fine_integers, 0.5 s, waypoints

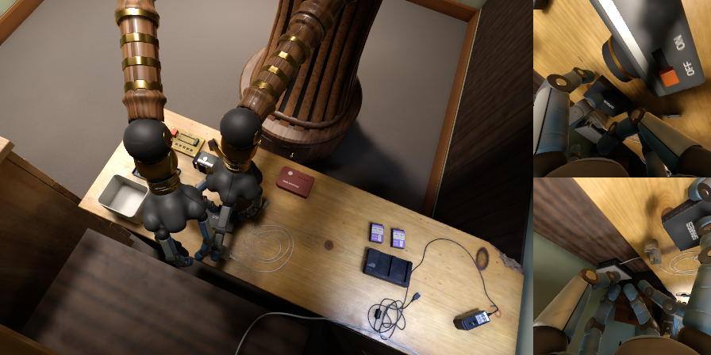R 949 -7 103, 45 41 -79, -27 91 32, 16, tips 0 -18 179, 140 3 160, 0 18 179, -18 0 179. L 807 23 27, 34 5 -94, -93 -16 -34, 86, tips 0 -34 120, 78 0 183, 0 -139 161, -28 1 182. Camera 1013 145 869, -36 -8 -93, -39 92 7
94948,-687,10317,-2477,25483,5280,1576,0,-1778,17911,14049,310,16015,1,1759,17882,-1753,2,17880,80710,2264,2700,-21829,18483,-3280,8575,0,-3414,11958,7751,-26,18255,-1,-13949,16079,-2812,122,18176

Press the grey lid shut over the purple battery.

99007,-2749,18194,-2488,25485,5282,1589,0,-1762,17904,14018,83,16077,1,1729,17867,-1729,2,17867,79922,2762,11342,-21846,18478,-3298,8594,0,-3411,12160,7946,-26,17939,-1,-14014,16027,-3280,-9,17925
